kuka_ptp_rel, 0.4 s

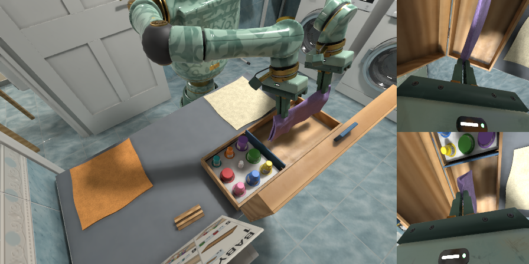R joints 108 20 -99 84 -126 91 -52, 605 -77 985, 32 0 -95, -95 0 -32, 4. L joints 107 24 -97 84 108 -93 1, 610 108 982, 31 1 -95, -95 -1 -31, 5. Torso joints 285. Base. Camera 789 -469 1422, -52 27 -81, 56 83 -8

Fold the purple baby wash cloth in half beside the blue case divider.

R: PTP_REL {A1 -1.94, A2 -4.50, A3 0.22, A4 -12.47, A5 1.03, A6 -3.71, A7 -5.93}
R: GRIP(1.6)
L: PTP_REL {A1 -2.81, A2 -3.99, A3 2.08, A4 -11.92, A5 -3.25, A6 2.88, A7 -8.60}
L: GRIP(2.6)
